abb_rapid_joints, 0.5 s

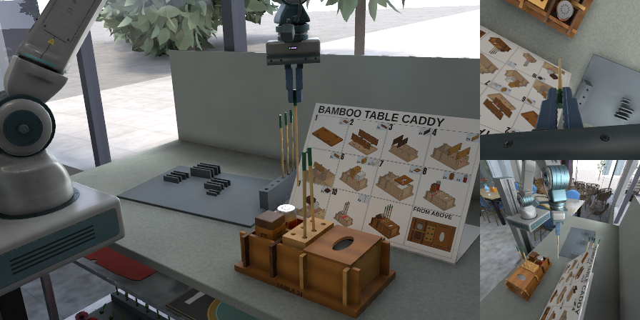R joints 18 31 -19 84 11 66 -74, 538 -286 1127, 1 1 -100, -56 83 0, 6. Torso joints 599. Base. Camera -325 -913 1345, 69 65 -32, 66 -75 -7
MoveAbsJ [18.0,30.9,-19.3,84.5,11.2,66.3,-73.5], vmax, fine, tool0;
g_MoveTo 6.3;
Set_torso [598.6];
Set_base [0.0,0.0,0.0];

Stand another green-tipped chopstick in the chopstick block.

MoveAbsJ [29.0,30.8,-22.3,83.6,12.8,68.0,-85.3], vmax, fine, tool0;
g_MoveTo 0.2;
